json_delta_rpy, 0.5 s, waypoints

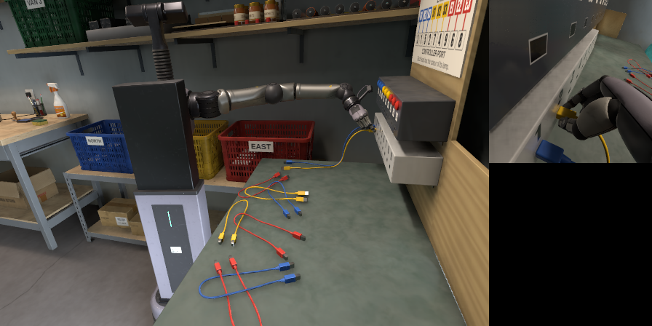R 40 -801 187, -17 -59 -79, -97 23 4, 2, tips 7 30 103, 13 51 105, 6 38 52, -8 36 46. Base. Camera -1060 -458 521, 91 14 -39, 12 -99 -7

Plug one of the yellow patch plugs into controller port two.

{"arm": {"position": {"x": 1.9, "y": 11.2, "z": 5.5}, "rotation": {"roll": -0.1, "pitch": 0.0, "yaw": 0.4}, "grip": 0.12, "thumb": {"thumb_x": 0.3, "thumb_y": -4.8, "thumb_z": 0.1}, "index": {"index_x": -0.2, "index_y": 4.4, "index_z": 0.0}, "middle": {"middle_x": 0.0, "middle_y": 0.1, "middle_z": 0.0}, "ring": {"ring_x": 0.0, "ring_y": 0.0, "ring_z": -0.1}}, "base": {"forward": 0.6, "left": -0.1, "turn_left": 0.0}}
